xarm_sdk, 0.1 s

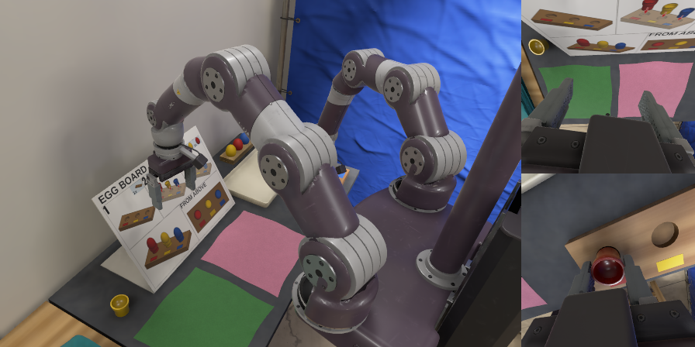R 409 -353 55, -1 0 -100, 1 -100 0, 42. L 534 143 254, 0 0 -100, 0 -100 0, 94. Base. Camera -79 578 864, 50 -63 -59, -76 -65 5
right.set_servo_cartesian([409.1, -352.6, 55.5, -180.0, 0.5, 0.5])
right.set_gripper_position(383)
left.set_servo_cartesian([534.3, 143.3, 254.4, -180.0, 0.1, 0.0])
left.set_gripper_position(850)
base.move(0.0, 0.0, 0.0)

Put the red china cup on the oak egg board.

right.set_servo_cartesian([408.9, -352.3, 50.3, -180.0, 0.4, 0.5])
right.set_gripper_position(294)
left.set_servo_cartesian([534.3, 143.1, 254.4, -180.0, 0.0, 0.0])
